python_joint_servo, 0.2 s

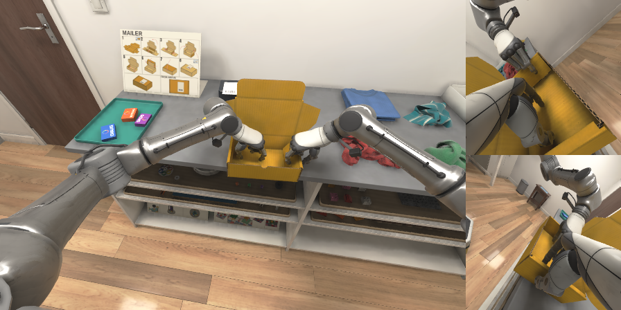R joints 49 45 -45 97 91 -66 -46, 648 -133 48, 9 7 -99, -3 100 7, 13, tips 16 33 133, 16 75 135, 7 49 67, -11 46 61. L joints 52 31 -50 91 73 -63 -34, 675 25 19, 14 -1 -99, -5 100 -1, 35, tips 13 -15 134, 16 -86 136, 7 -47 80, -11 -44 71. Torso joints 670. Base. Head 9 46. Camera 136 11 590, 69 10 -72, 15 -99 0
right.servo_j([0.855, 0.791, -0.782, 1.692, 1.582, -1.149, -0.810])
right.gripper.move(0.013)
right.move_thumb(0.016, 0.033, 0.133)
right.move_index(0.016, 0.075, 0.135)
right.move_middle(0.007, 0.049, 0.067)
right.move_ring(-0.011, 0.046, 0.061)
left.servo_j([0.914, 0.544, -0.875, 1.580, 1.279, -1.098, -0.598])
left.gripper.move(0.035)
left.move_thumb(0.013, -0.015, 0.134)
left.move_index(0.016, -0.086, 0.136)
left.move_middle(0.007, -0.047, 0.080)
left.move_ring(-0.011, -0.044, 0.071)
torso.move(0.670)
base.move(0.000, 0.000, 0.000)
head.move(0.148, 0.800)

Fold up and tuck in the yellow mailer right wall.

right.servo_j([0.901, 0.794, -0.870, 1.777, 1.401, -1.175, -0.658])
right.gripper.move(0.014)
right.move_thumb(0.016, 0.032, 0.132)
right.move_index(0.017, 0.075, 0.135)
right.move_ring(-0.011, 0.047, 0.060)
left.servo_j([0.909, 0.543, -0.874, 1.579, 1.280, -1.093, -0.601])
left.gripper.move(0.034)
left.move_thumb(0.013, -0.016, 0.134)
left.move_middle(0.007, -0.047, 0.079)
